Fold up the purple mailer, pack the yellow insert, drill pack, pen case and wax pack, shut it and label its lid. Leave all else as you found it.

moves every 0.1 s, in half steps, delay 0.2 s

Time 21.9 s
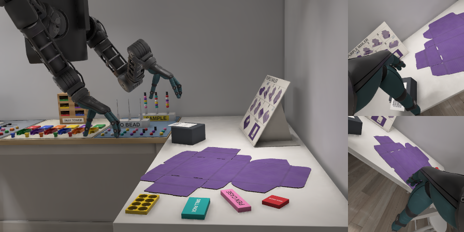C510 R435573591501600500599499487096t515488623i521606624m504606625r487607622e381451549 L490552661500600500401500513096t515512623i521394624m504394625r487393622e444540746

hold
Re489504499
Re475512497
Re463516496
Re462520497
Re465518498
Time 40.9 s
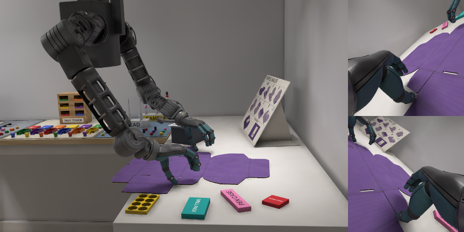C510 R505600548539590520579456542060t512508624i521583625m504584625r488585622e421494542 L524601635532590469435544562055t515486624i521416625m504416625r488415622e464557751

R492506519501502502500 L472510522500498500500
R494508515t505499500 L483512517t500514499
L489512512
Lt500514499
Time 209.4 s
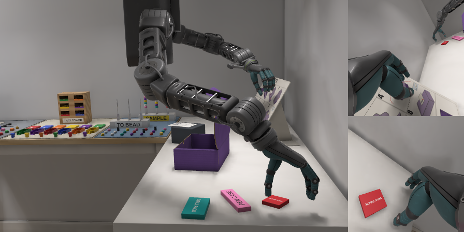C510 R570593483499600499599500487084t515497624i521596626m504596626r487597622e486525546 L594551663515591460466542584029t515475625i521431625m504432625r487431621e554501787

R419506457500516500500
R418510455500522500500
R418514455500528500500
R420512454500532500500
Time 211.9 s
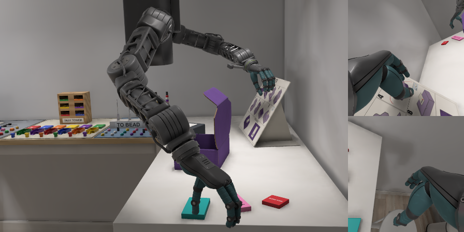C510 R521594456500600500582500442084t515497624i521596626m504596626r487597622e466521547 L594551663515591460466542584029t515475625i521431625m504432625r487431621e554501787

R497500515500496500500
R494500531500492500500
R487502557500484500500
R482502576500476500500
R478502594500472500500
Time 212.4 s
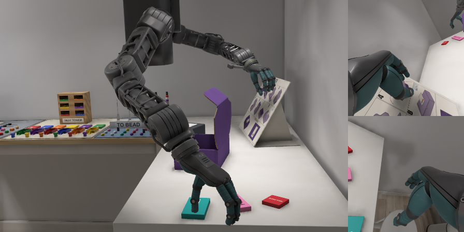C510 R521593458500600500583500444084t515497624i521596626m504596626r487597622e463522548 L594551663515591460466542584029t515475625i521431625m504432625r487431621e554501787

R478502600502470499500
R478502600503468500500e433504548
R480504593503470500500e443500543
R482514576502476499500e459504538
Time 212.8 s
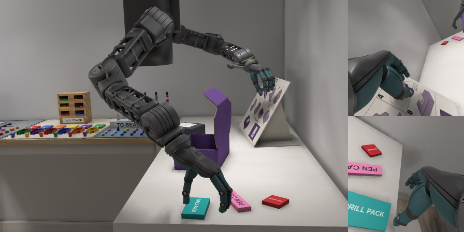C510 R517594476500600499592500460084t515497624i521596626m504596626r487597622e448525557 L594551663515591460465542584029t515475625i521431625m504432625r487431621e554501787

R488524556502482499500
R494526531
R500520513
R500512503
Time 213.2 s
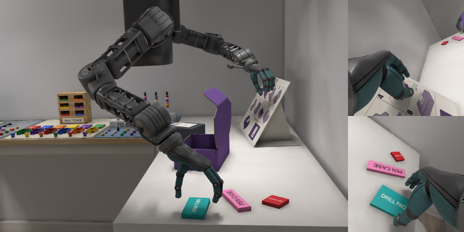C510 R513596491500600500597500476084t515497624i521596626m504596626r487597622e439526565 L594551663515591461465542584029t515475625i521431625m504432625r487431621e554500787

hold
hold
hold
R499512498t500503501r500498500
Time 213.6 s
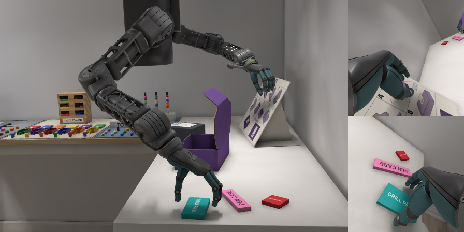C510 R513599493500600500597500477084t515497624i521596626m504596626r487597622e439527566 L594551663515591460465542584029t515475625i521431625m504432625r487431621e554501787

R497522500t500508501i500498500m500498500
R496528501500502500500t500502500i499500500m500499500
R498524501t500506500i500498500m500498500
Rt500497499i500499499m500500499
R500506500t500502500i500498500m500498500
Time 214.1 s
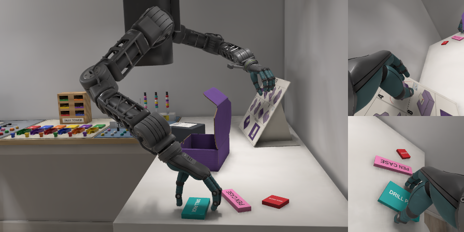C510 R512602493500600500597500477078t515502625i521595626m504595626r487595622e440528566 L594551663515591460465542584029t515475625i521431625m504432625r487431621e554501787

Rt500496499i500501499m500501500
Rt500497500i500501500
hold
Rt500505500i500494500m500495500r500495500
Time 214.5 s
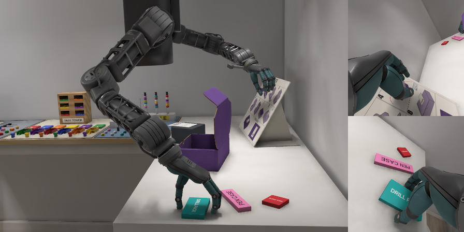C510 R512604493500600500597500477077t515502625i521594625m504594625r487595622e441529567 L594551663515591460466542584029t515475625i521431625m504432625r487431621e554501787

Rt500504500i500495500
Rt500504500i500495500m500494501r500495500
Rt500504500i500494500m500495501r500495500
R498502501t500504500m500495500r500495500
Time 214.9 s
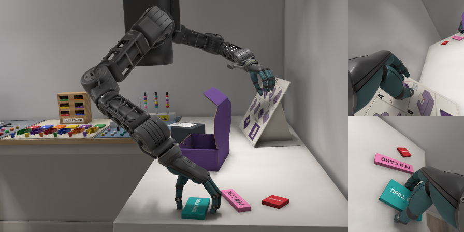C510 R512604493501600500597499477073t515503625i521590625m504592625r487591621e441529567 L594551663515591460465542584029t515475625i521431625m504432625r487431621e554501787

Rt500504500i500495500m500495500r500495500
Rt500504500i500495500m500495500r500495500
Rt500504500i500495500m500495500r500495500
Rt500504500i500495500m500495500r500495500
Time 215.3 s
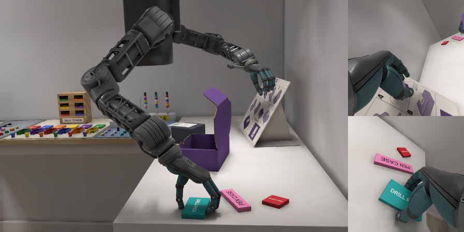C510 R512604493501600500597499477064t515506625i521584625m504588625r487585621e441529567 L594551663515591460465542584029t515475625i521431625m504432625r487431621e554501787

Rt500504500i500495500m499495500r500495500
Rt500499500i500495500m499495500r500499500
Rt500499500i500499500m500495500r500501500
Rm500495500
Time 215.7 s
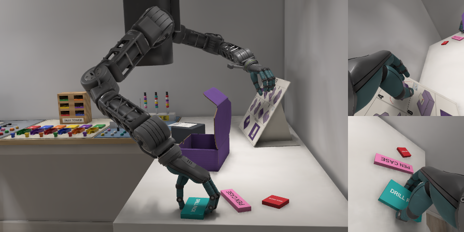C510 R512604493500600500597500477057t515509625i521580625m504582625r487580622e441529567 L594551663515591460466542584029t515475625i521431625m504432625r487431621e554501787

Rt500501500m500501500r501500500
Rt500507500i500496500m500499500r500499500
Rt501513499i500493499
Rt501516499i500491499m500496499r500498500
Rt501514499
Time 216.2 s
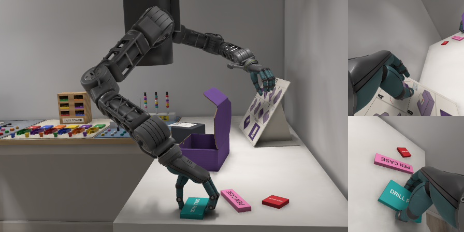C510 R512604493500600500597499477056t515508625i521580625m504579625r488580622e441529567 L594551663515591460466542584029t515475625i521431625m504432625r487431621e554501787

Rt500515499i500490499m500493499r500498500
Rr500498500
hold
Rr500498500
hold
R498500501
R498492501
R498478501
R502456499
